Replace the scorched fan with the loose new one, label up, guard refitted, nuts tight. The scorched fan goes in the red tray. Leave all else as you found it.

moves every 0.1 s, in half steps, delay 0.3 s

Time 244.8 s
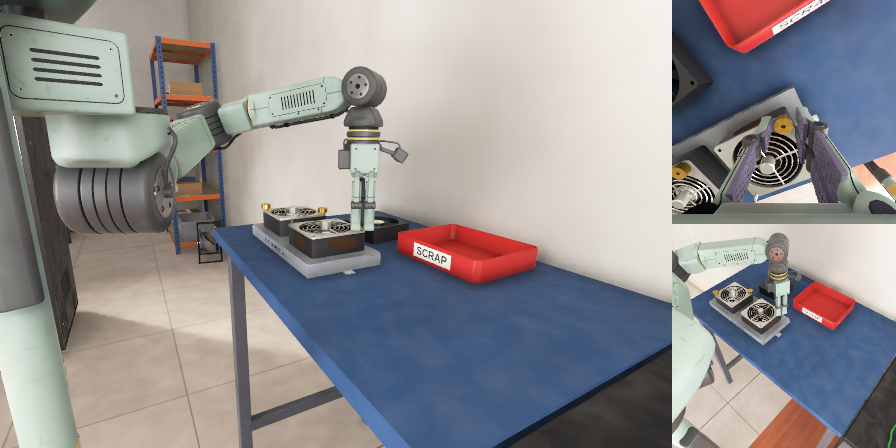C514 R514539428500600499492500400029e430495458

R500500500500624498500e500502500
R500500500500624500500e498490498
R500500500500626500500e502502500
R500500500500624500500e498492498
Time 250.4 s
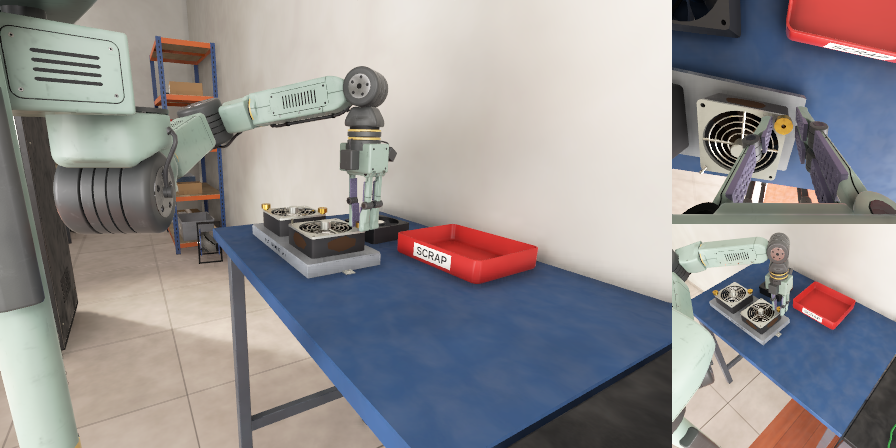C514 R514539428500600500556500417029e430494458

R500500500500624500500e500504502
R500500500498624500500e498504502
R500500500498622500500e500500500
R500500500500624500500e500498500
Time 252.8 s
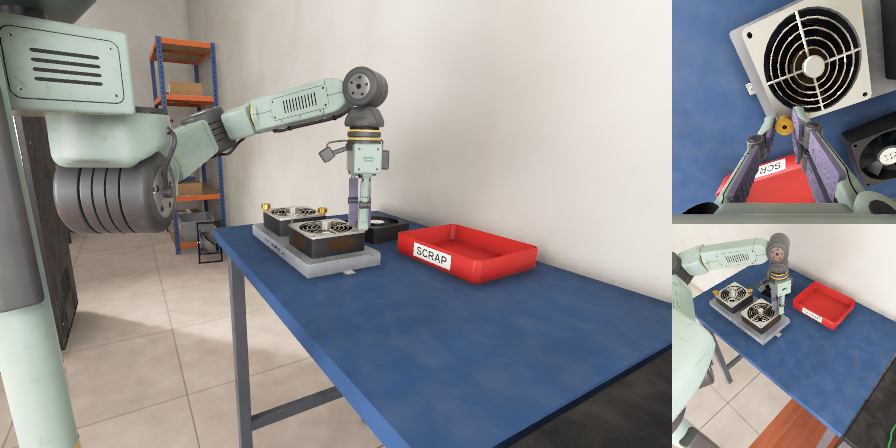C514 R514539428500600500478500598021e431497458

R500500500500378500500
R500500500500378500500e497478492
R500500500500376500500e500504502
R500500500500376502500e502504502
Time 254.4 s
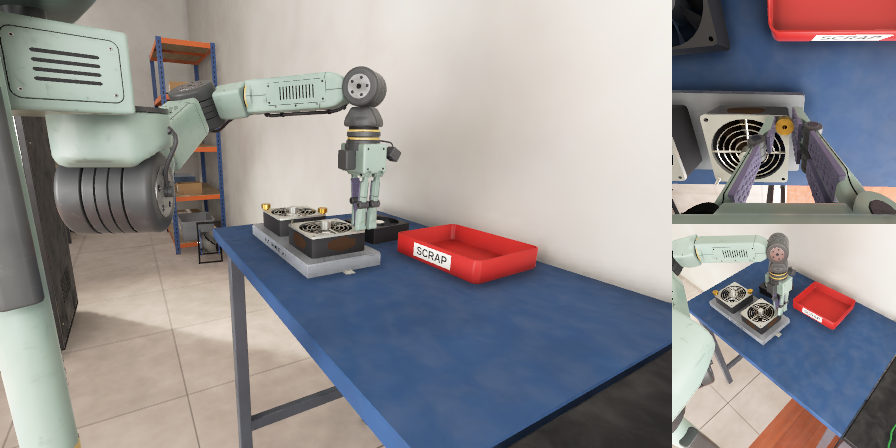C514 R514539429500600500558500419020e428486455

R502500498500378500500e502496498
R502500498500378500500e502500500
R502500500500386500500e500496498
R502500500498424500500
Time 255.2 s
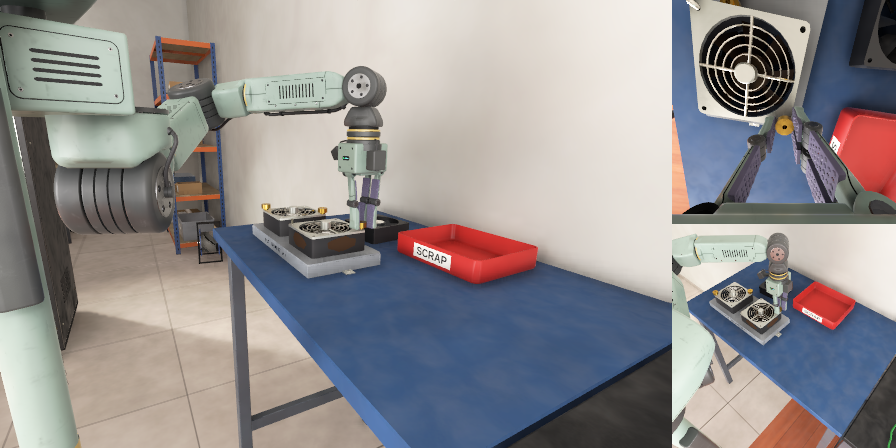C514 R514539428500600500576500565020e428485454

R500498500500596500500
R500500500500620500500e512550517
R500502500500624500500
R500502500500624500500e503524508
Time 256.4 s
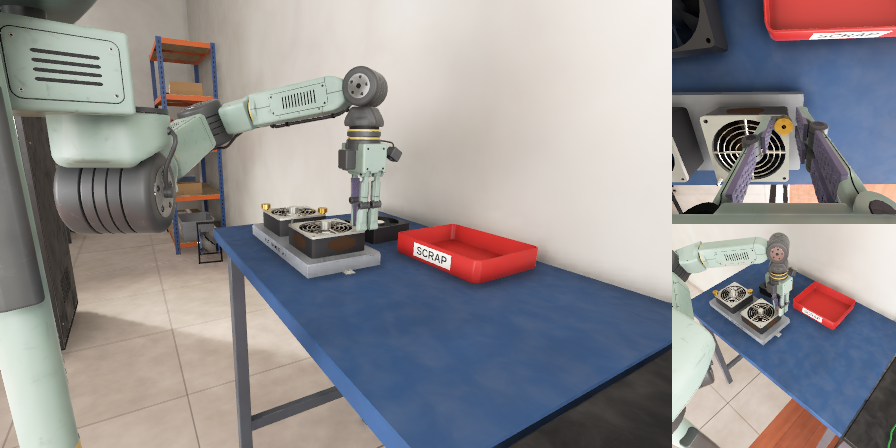C514 R514539428500600500537500407029e430495458

R502500500498622500500e500500500
R502502500500624498500e500502500
R500500500500624498500e498494498
R498498500500622500500e500500500
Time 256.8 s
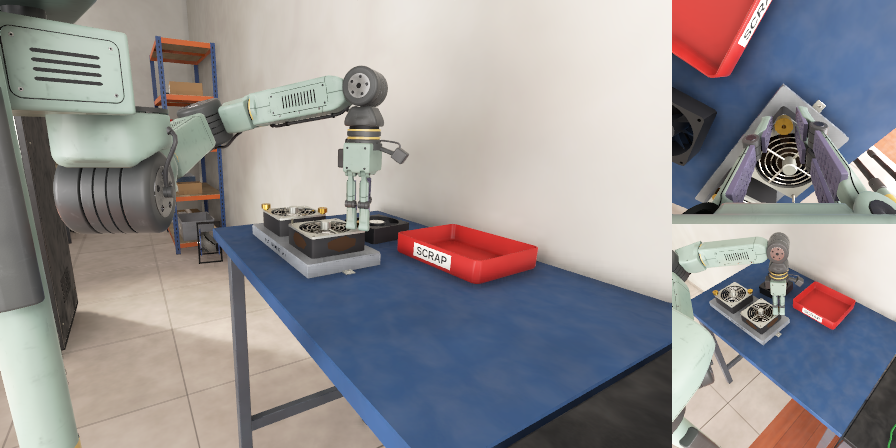C514 R514539428500600500451500413029e430495458

R500500500500622500500e502494498
R500500500500624500500
R500500500500624500500e500500500
R500500500500624500500e500502500
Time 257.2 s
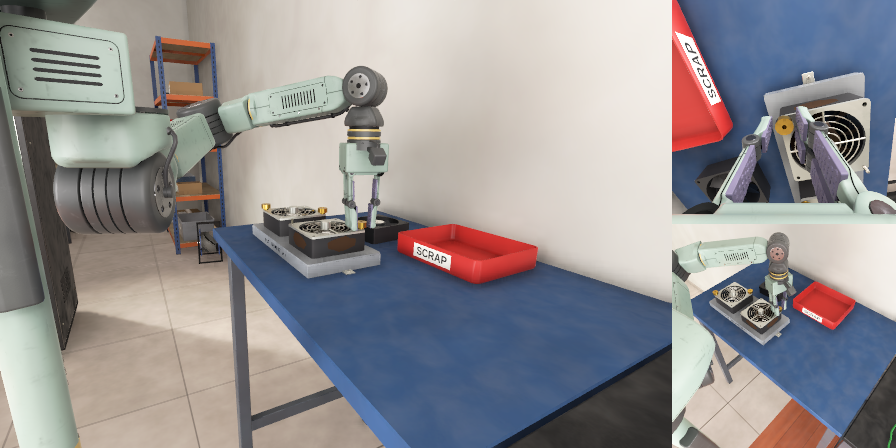C514 R514539428500600500401500484029e430494458

R500500500500622500500e496490498
R500500500500624500500e500504502
R500500500500616500500
R500500500498574500500
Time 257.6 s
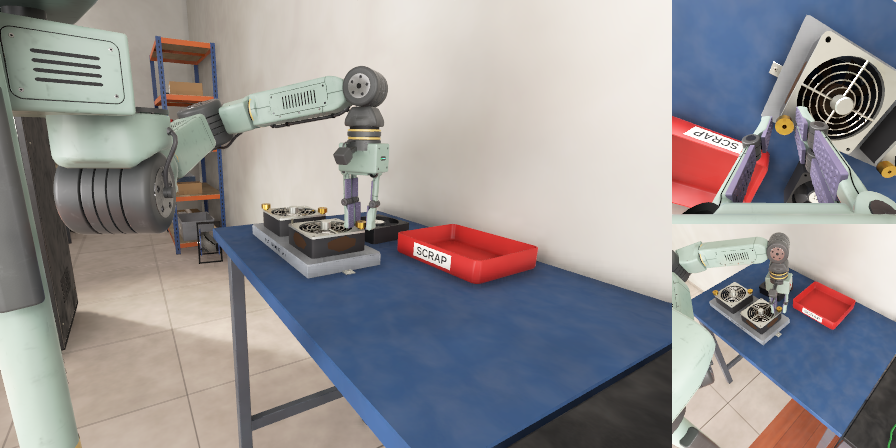C514 R514539428500600500426500567029e430495458

R500502500500528500500
hold
hold
R502500498498496500484
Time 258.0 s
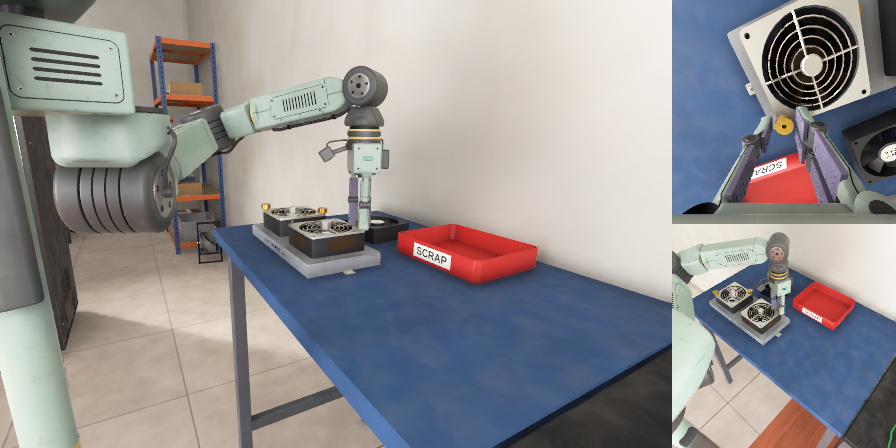C514 R514539428500600500492500600029e431498459

R500498498498488500500
R500498500500448500500
R500500500500404500500e489460489
R500500500500384500500
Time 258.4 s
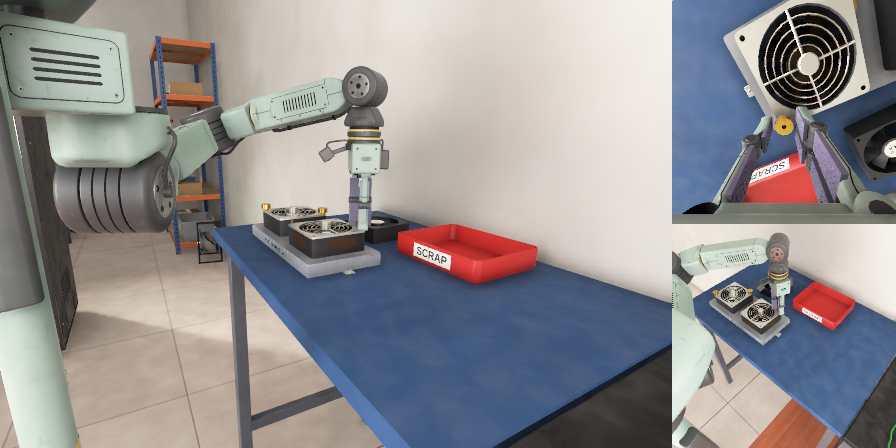C514 R514539428500600500494500600029e431498459

R500500500500378502500
R500500500500376502500
R500500498500378502500e497476492
R500500498500376500500e497484494
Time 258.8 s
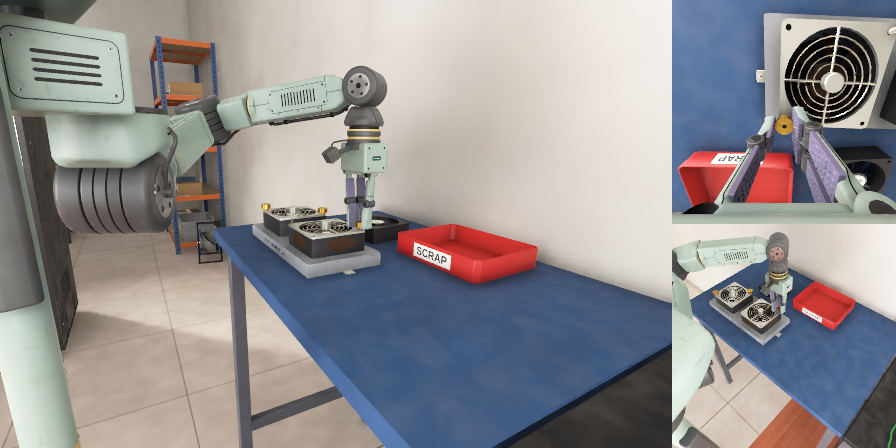C514 R514539428501600500440501580021e429492457

R500500498500378500500e500500500
R500498498500378502500e500498500
R500498498500380502500e502504502
R500498498500378500500e502506502
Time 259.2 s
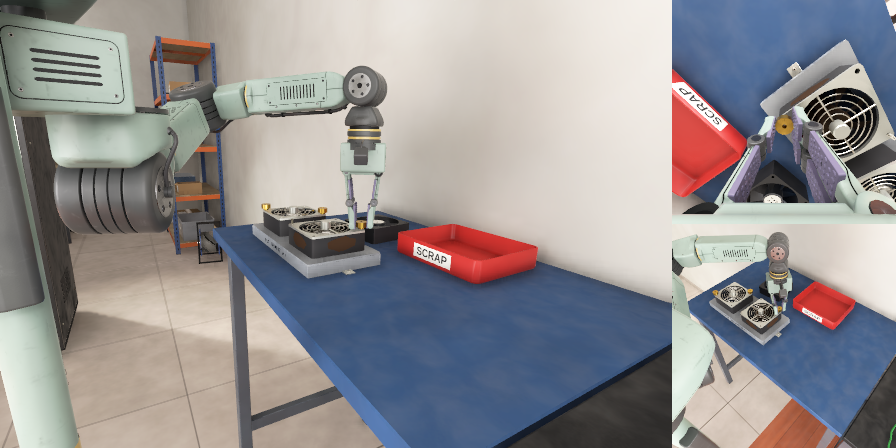C514 R514539428500600500400500504020e428485455

R500498498500376500500e500504502
R500498498498378500500e500496498
R502498498498378500500e500496498
R502498498500376500500e502506502
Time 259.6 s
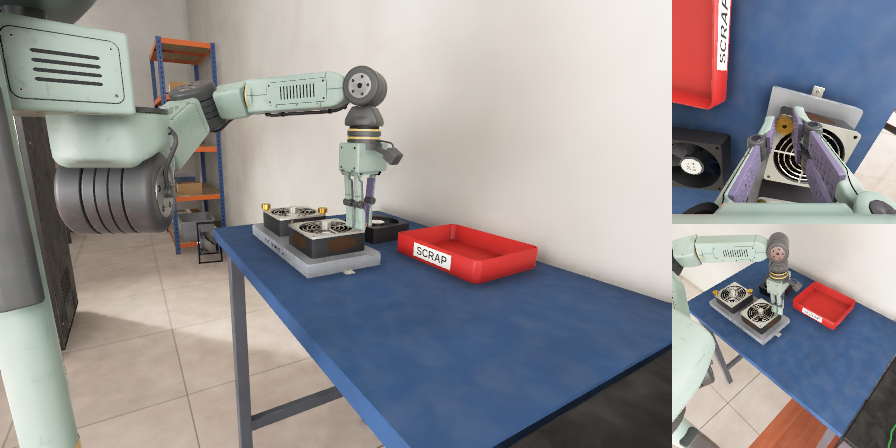C514 R514539429500600500435500424020e428486455

R502498498500376500500e502500500
R502498498500378500500e502500500
R502496498500378500500e500494498
R502496498500376500500e502506502
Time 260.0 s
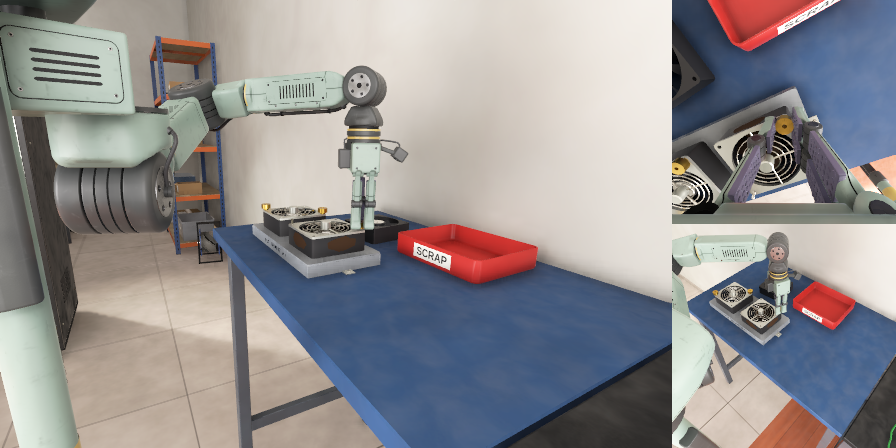C514 R514539429500600500518500402020e428485455

R502494498500376500500e500500500
R502496500500380500500e500502500
R502496500500376500500e502504502
R500496500500376500500e500500500
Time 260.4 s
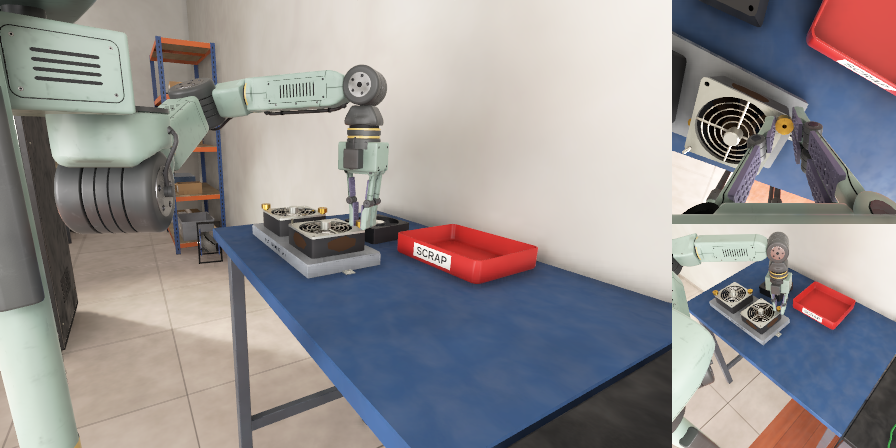C514 R514539428500600500588500453020e428485455

R500496500500384500500
R500498500500426500500
hold
hold
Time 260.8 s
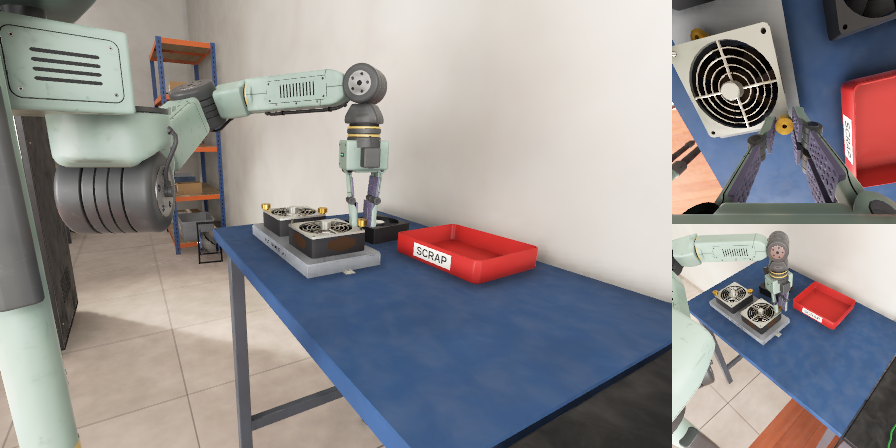C514 R514538428500600500592500538020e428485455

R500500500500500500500
hold
R500498500
R500488500
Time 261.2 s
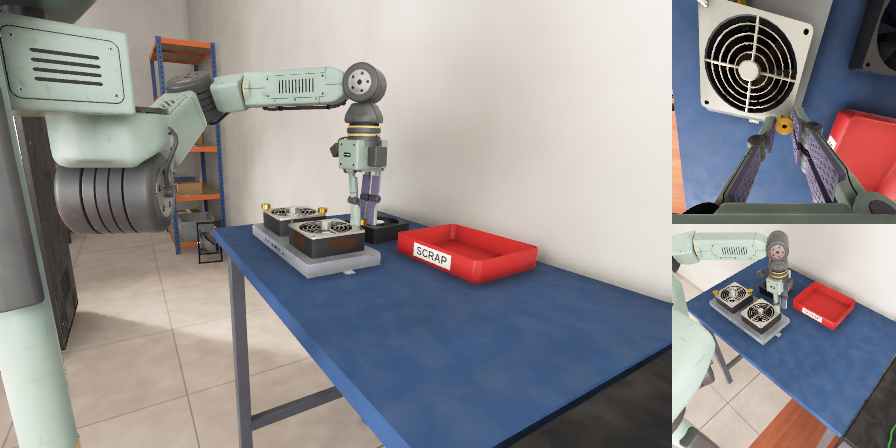C514 R514538428500600500575500566020e427482453

R504478496500502500500
R519474488500512500500
R541474476500526500500
R566484462500542500500e580508500
R581498454500556500500
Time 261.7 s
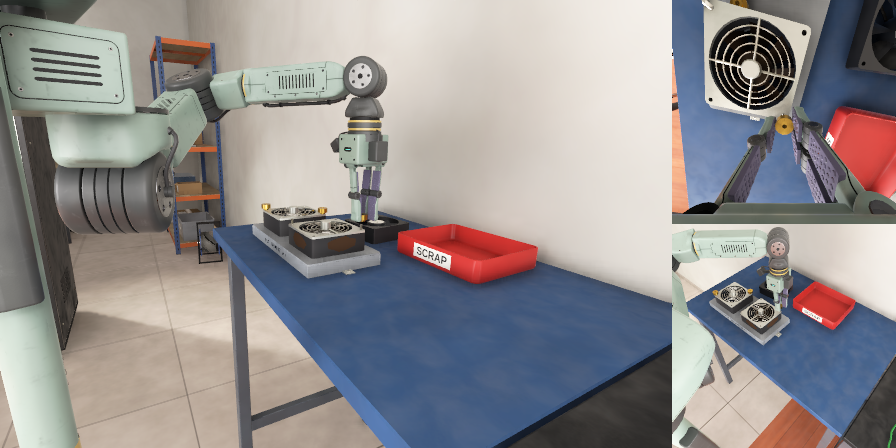C514 R515535428500600500576500565020e427481453

R581522452500564500500
R573544455500568498500
R551570469500566498500
R528586485500558498500
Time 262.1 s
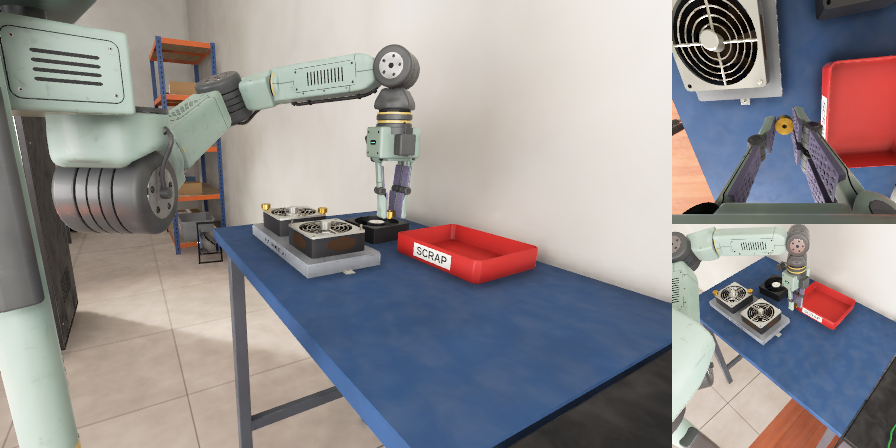C514 R529532420499600499593501536020e443482452

R511584493500544498500
R502566498500528498500
R500546500
R498532500498504500512
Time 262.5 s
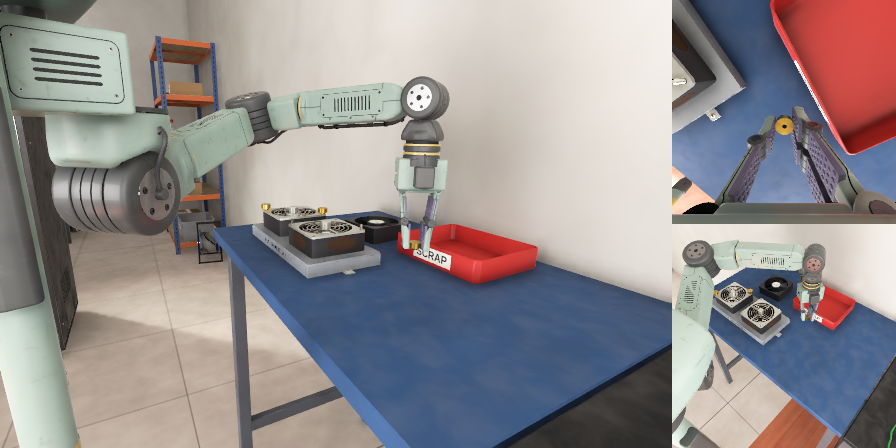C514 R539548414499600500600501492020e457491452

R498518500
hold
hold
hold
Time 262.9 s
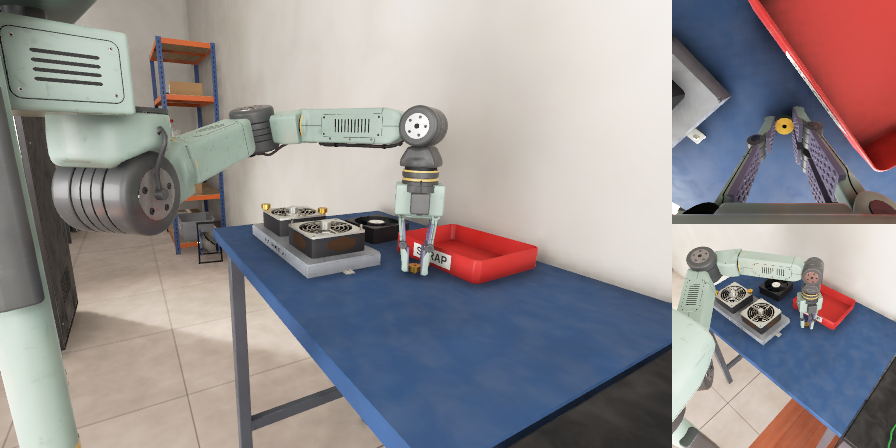C514 R539557414500600499599500483023e458497454

hold
R500486500
R500468502502502498500
R500444502507510487500e482480500
R498426504515520471500
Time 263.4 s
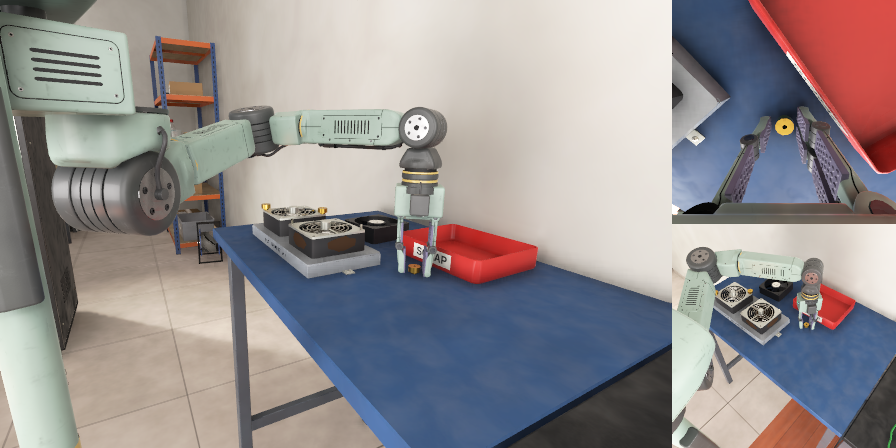C514 R539557414500600499599500483032e457497454

R483410512529530451500
R461410524542538438500
R434432534547546452500
R413460544544548478500
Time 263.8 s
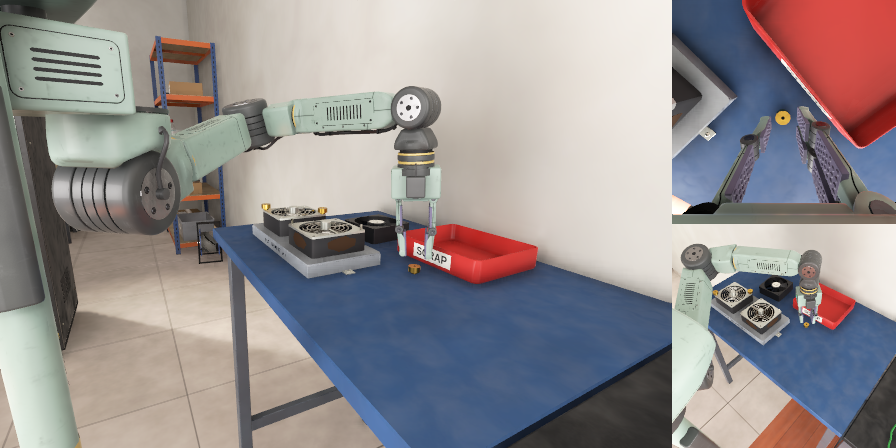C514 R539546414510599504597491476032e453493454

R401484548531548515500
R399498546512546545500e428512495
R395504546489546565500e464514498
R397508542471542571500e494514501
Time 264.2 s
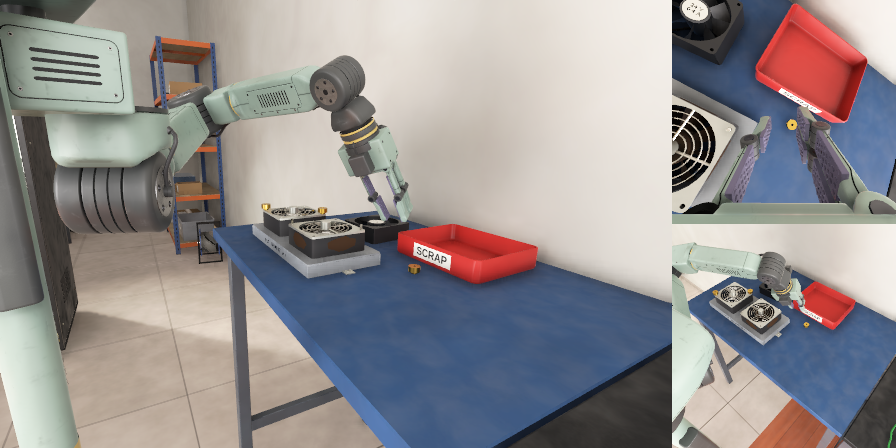C514 R526532421546586524577475442032e423489456

R416516534470534559500
R441528522476526536500e490508499
R471530511488514517500e486494495
R490526503e491486493
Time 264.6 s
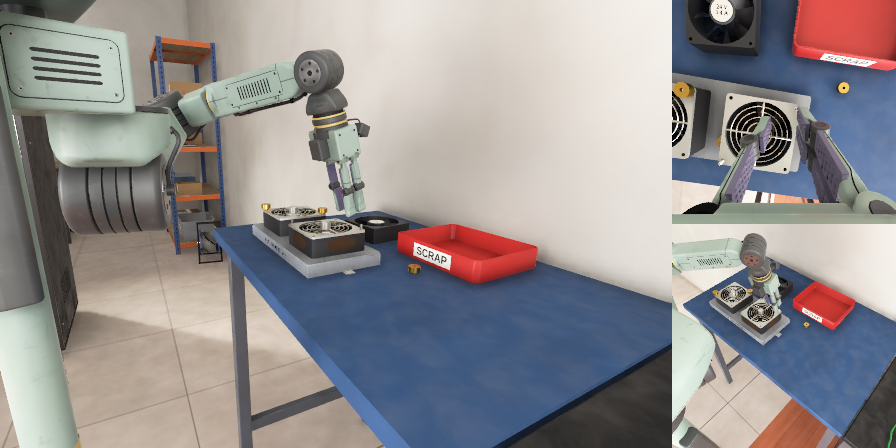C514 R504532430516598511559499419032e412492455

R500522500
R500520500500498502480
R500512500
R500504500500500500500
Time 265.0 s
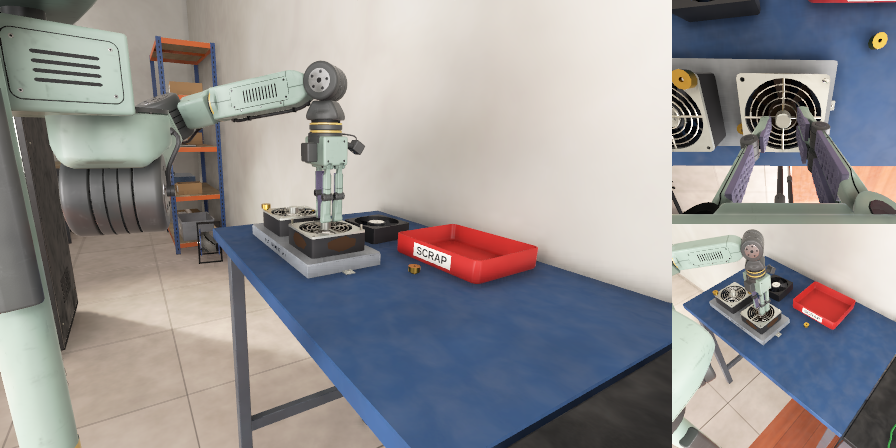C514 R496537433501600500548499412032e410492454

hold
hold
hold
hold
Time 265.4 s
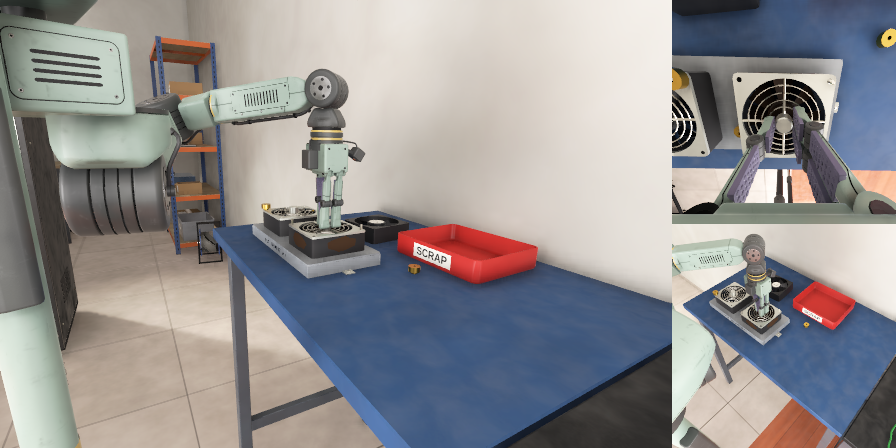C514 R496540433500600500549500413021e410493454

R500500498500500500490
hold
hold
hold
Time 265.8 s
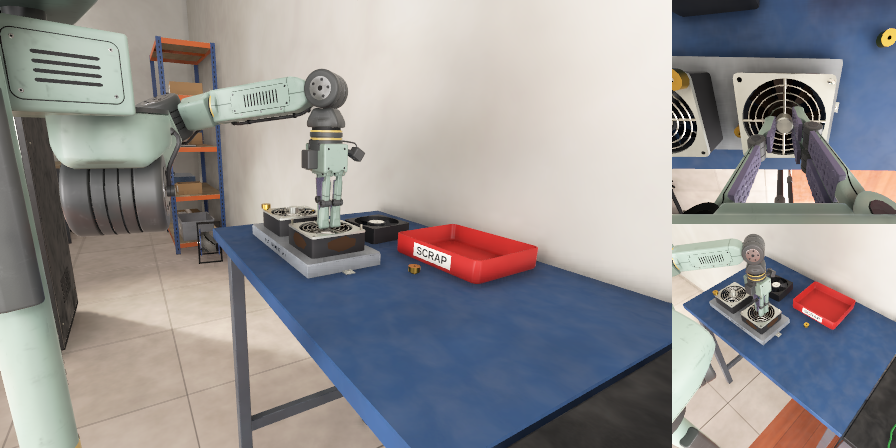C514 R496540433500600500549500413020e409493454

hold
R500486498
R500470498
R500462498
R502462496
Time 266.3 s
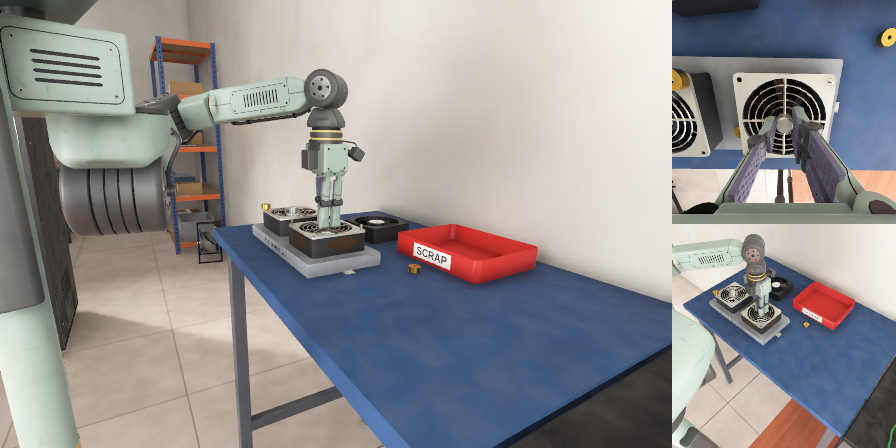C514 R496540433500600500549500413020e409493454

R510466483
R518472462
R526482436
R534494419
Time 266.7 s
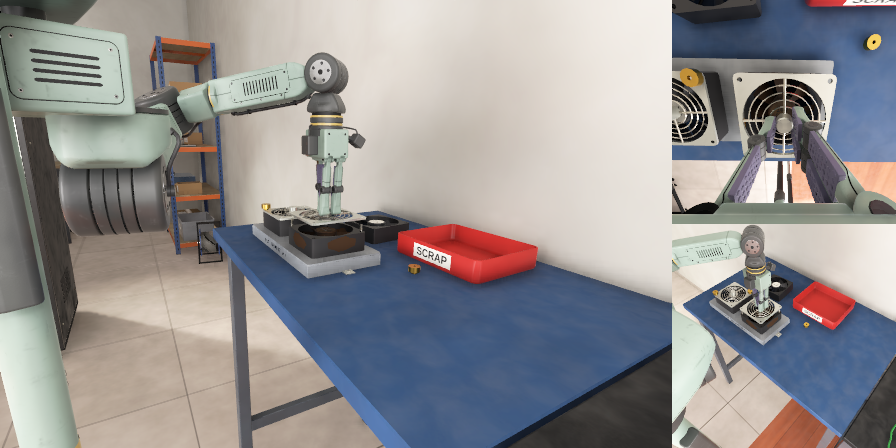C514 R497532433500600500549500413020e410489454

R539498409
R539500409e573478497
R537500409e586504505
R537504411e588506501
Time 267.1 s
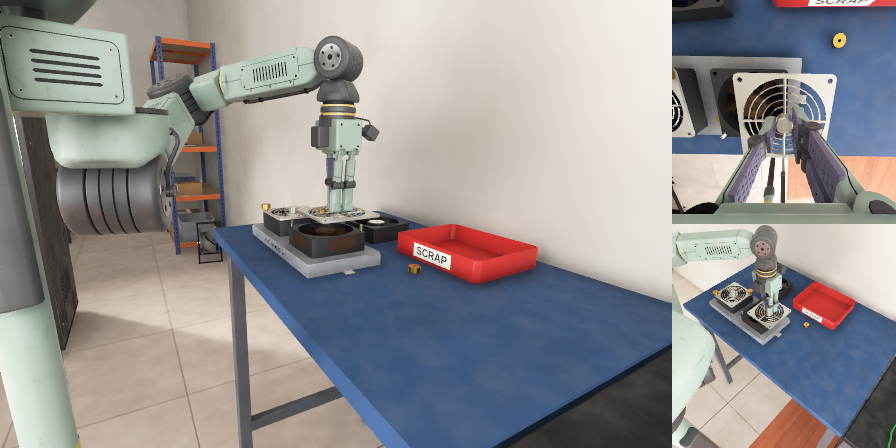C514 R503529419500600500549500413020e419483453

R537516415e591514499
R534534419e593524497
R526558436e572530499
R518576458
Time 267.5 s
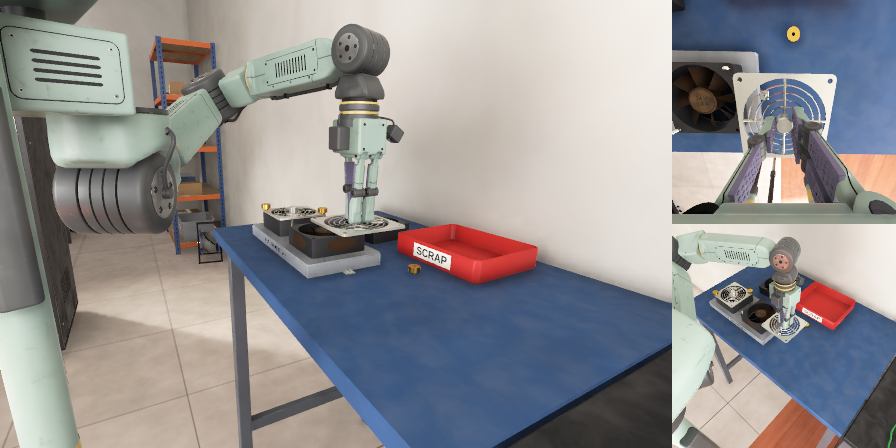C514 R511530400500600500549500413020e436481453

R510580479
R503572492
R500554498
R500536500
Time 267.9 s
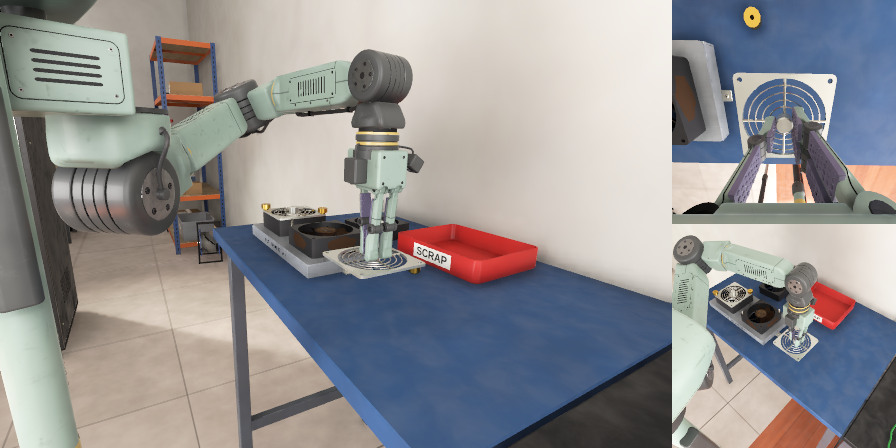C514 R516543388500600500549500413020e452486452

R500524502
R500522502500500500513
R500514500
hold
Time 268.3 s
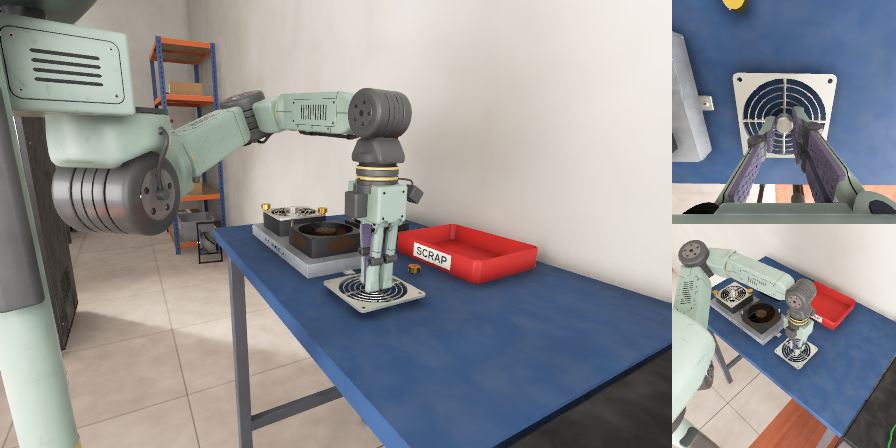C514 R516553387500600500549500413020e454490453

hold
hold
R500500502
hold
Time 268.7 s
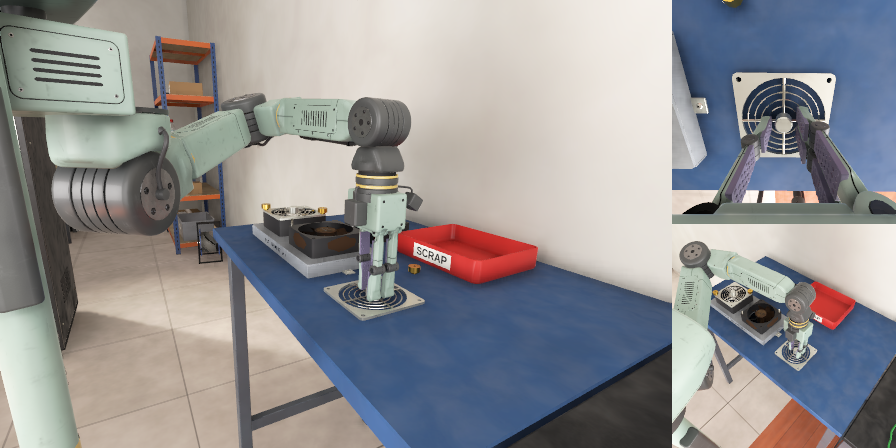C514 R516556387500600500549500413033e455491453

hold
hold
R500484500
R500466500500500498524
R500440502503500486500
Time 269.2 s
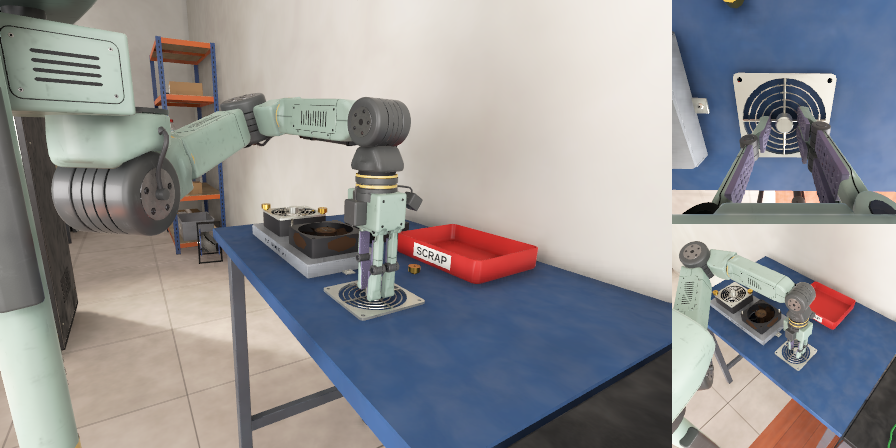C514 R516556387500600500549500413033e454491453

R499422508507500471500e447472503
R491410531513500449500e400480510
R482416559520498438500e362498514
R469442585525498450500e354518512
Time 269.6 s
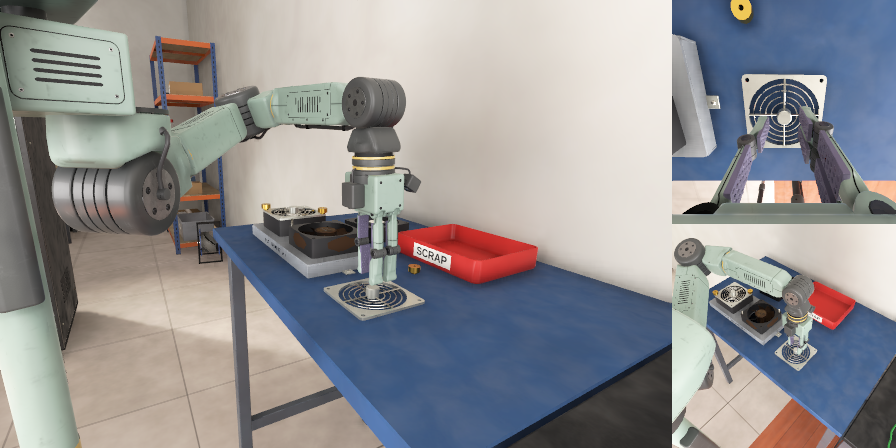C514 R516547388507600501549498413041e452488453

R460470602525498474500e369534505
R455492610516496504500
R451500610503496526500
R449502607485498549500
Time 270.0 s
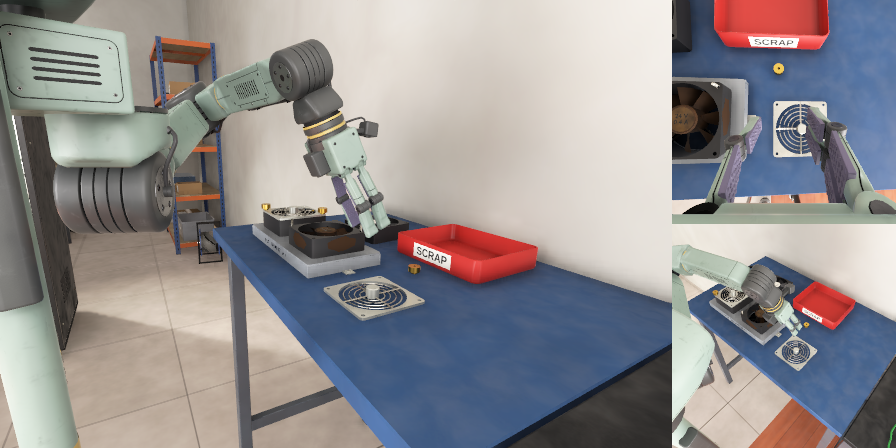C514 R511532401541590516547494412057e427487455

R449506603470500559500
R462524581469500551500e500492498
R475542550479500532500e498488496
R487542525490500515500
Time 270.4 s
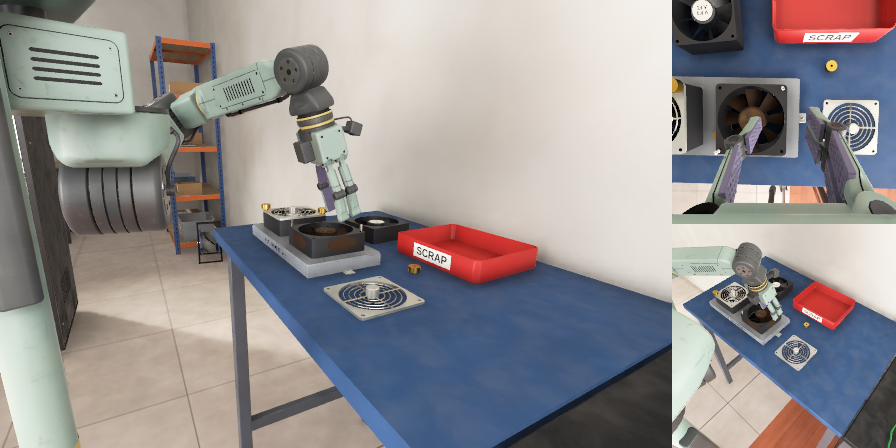C514 R501531424520597513549502413057e410493455

R495534508
R500530500500500502500
R500526500500500502479
R500516500500500500500
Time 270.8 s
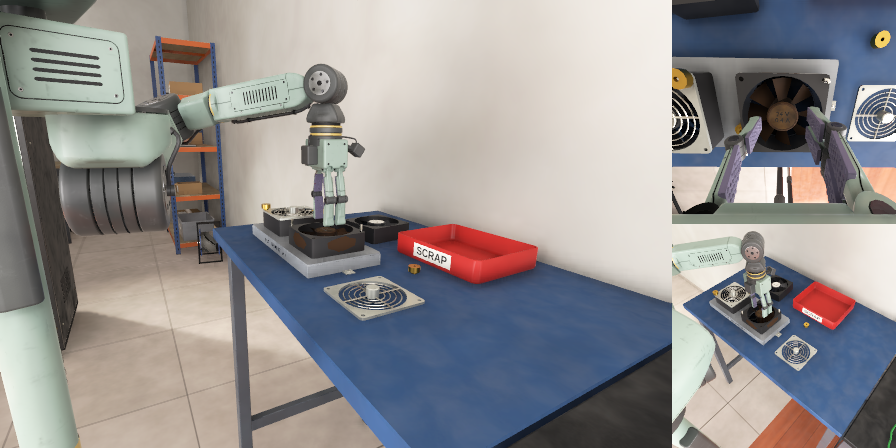C514 R496539433501600499548499413057e410493455

hold
R500500500
hold
hold
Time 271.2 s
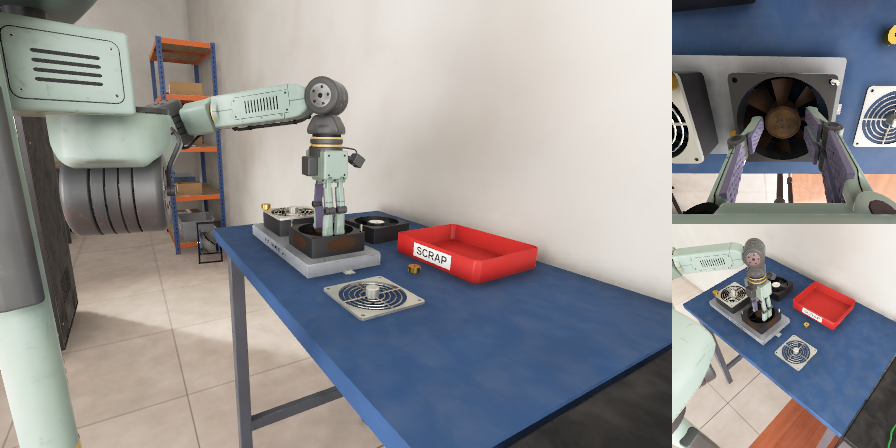C514 R496543433500600499548499413049e410495455

hold
hold
hold
hold
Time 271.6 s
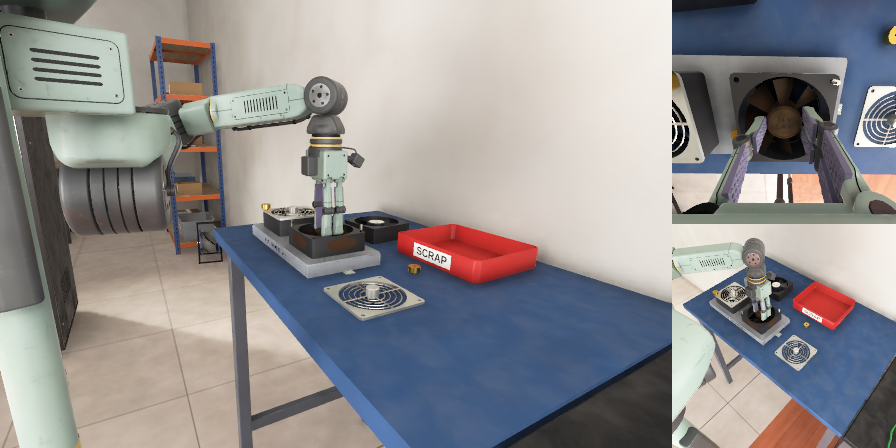C514 R496543433500600499549500413045e409495455

R502482498
R502464498
R502452500
R500452498
R502452500
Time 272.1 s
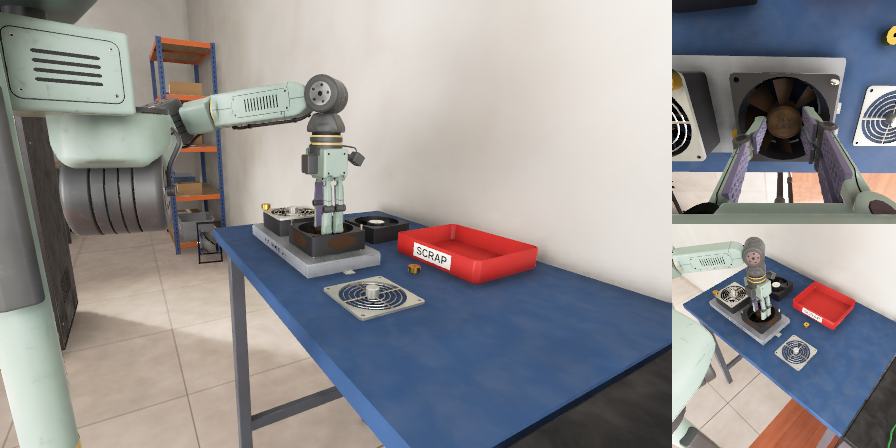C514 R496541433500600500549500413045e410494455

R502452500
R500452498
R504452498
R522458500
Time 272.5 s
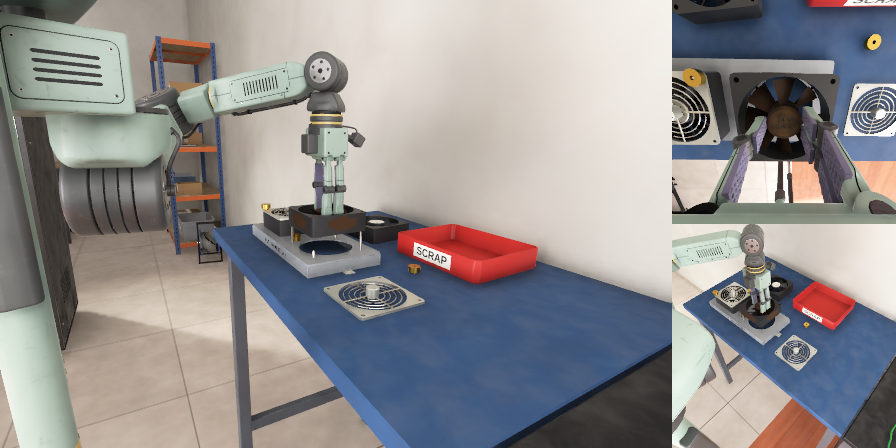C514 R496531433500600500549500413045e410490454

R546466503
R570482503
R586494503
R594500501
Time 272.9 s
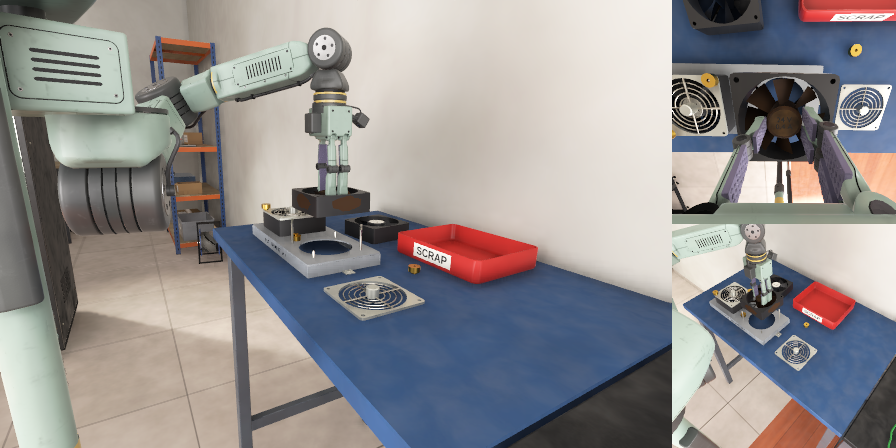C514 R499522433500600499549499413045e413485453

R598500502
R598500502
R594498501
R596498502
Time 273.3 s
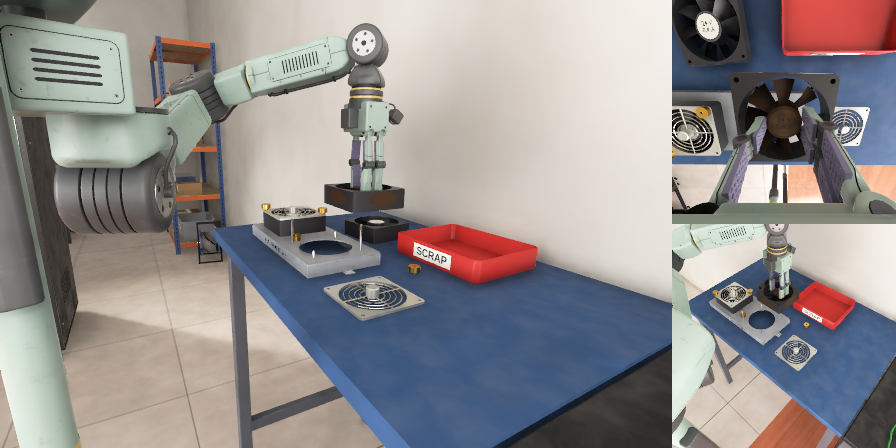C514 R518521434499600499549499413045e430481453

R596500502
R596500502
R596500502
R598500502
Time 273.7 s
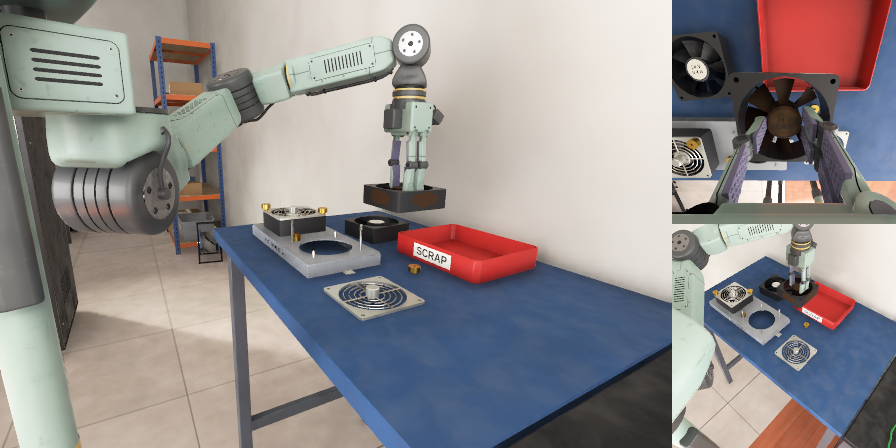C514 R538521434499600499548499413045e449481450

R594506501
R580530502
R560552502
R534556501
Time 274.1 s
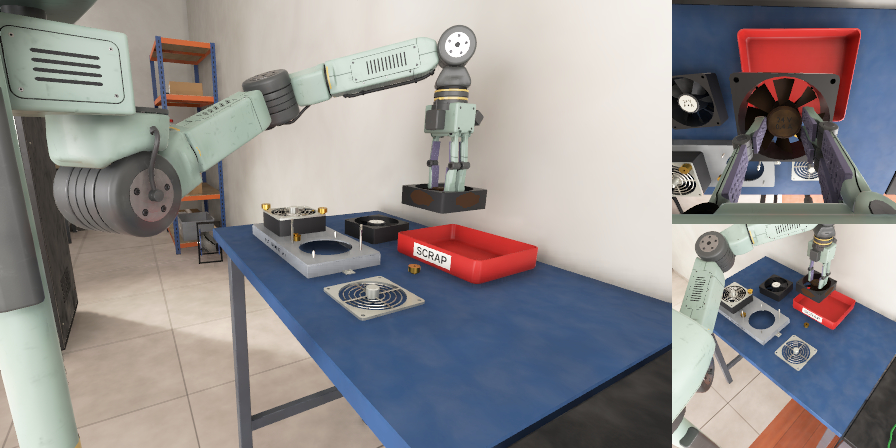C514 R558521435499600499549499413045e469482444

R512546501
R500526502
hold
hold
